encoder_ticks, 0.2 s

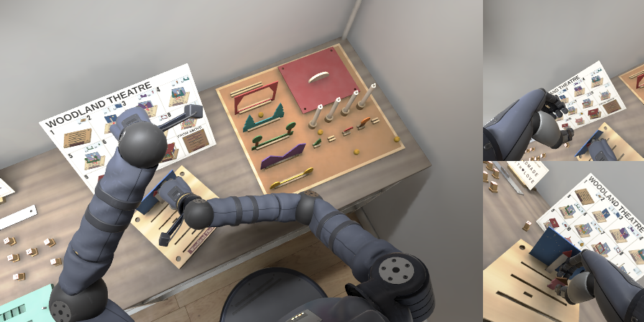R joints 45 5 -57 96 8 -86 47, 560 63 69, 12 1 -99, 97 21 11, 12, tips 15 34 125, 23 60 125, 6 60 126, -10 41 64, -21 39 58. L joints 98 13 -62 79 58 -103 55, 610 25 385, 0 0 -100, -100 0 0, 30, tips 15 -24 124, 21 -69 126, 4 -69 125, -12 -70 122, -27 -72 109. Torso joints 724. Base. Camera 249 28 1083, 28 -19 -94, -56 -83 0
2557,2099,1405,3136,2140,1065,2583,12,15,34,125,23,60,125,6,60,126,-10,41,64,-21,39,58,3165,2193,1345,2946,2703,876,2677,30,15,-24,124,21,-69,126,4,-69,125,-12,-70,122,-27,-72,109,724,0,0,2048

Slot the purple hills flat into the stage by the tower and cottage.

2557,2099,1405,3136,2140,1065,2583,11,15,34,125,23,60,125,6,60,126,-10,41,65,-21,39,59,3165,2193,1345,2946,2703,876,2677,29,15,-24,124,21,-69,126,4,-69,125,-12,-70,122,-27,-72,109,724,0,0,2048
